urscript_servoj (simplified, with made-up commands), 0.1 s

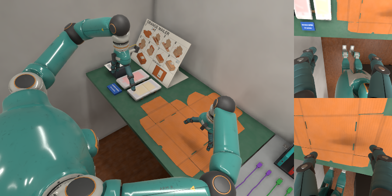R joints 94 55 -64 75 -82 84 -55, 587 -167 111, -2 24 -97, 9 -97 -24, 126, tips 0 -75 146, 12 74 147, -12 74 147. L joints 107 63 -49 111 -70 111 -12, 412 154 295, 0 0 -100, 0 -100 0, 126, tips 0 75 145, 12 -74 147, -12 -74 147. Torso joints 435. Base. Camera 84 -443 840, 43 57 -70, 81 -59 2
right: servoj([1.6350, 0.9547, -1.1185, 1.3135, -1.4268, 1.4724, -0.9581])
right: rq_move(0)
right: set_thumb([0.000, -0.075, 0.146])
right: set_index([0.012, 0.074, 0.147])
right: set_middle([-0.012, 0.074, 0.147])
left: servoj([1.8691, 1.1020, -0.8590, 1.9370, -1.2223, 1.9425, -0.2146])
left: rq_move(0)
left: set_thumb([0.000, 0.075, 0.145])
left: set_index([0.012, -0.074, 0.147])
left: set_middle([-0.012, -0.074, 0.147])
set_torso([0.435])
set_base([0.000, 0.000, 0.0000])

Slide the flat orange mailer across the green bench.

right: servoj([1.6741, 0.9482, -1.1326, 1.2895, -1.5093, 1.5639, -0.9109])
left: servoj([1.8708, 1.1025, -0.8578, 1.9373, -1.2210, 1.9434, -0.2137])
set_base([0.000, 0.000, 0.0001])
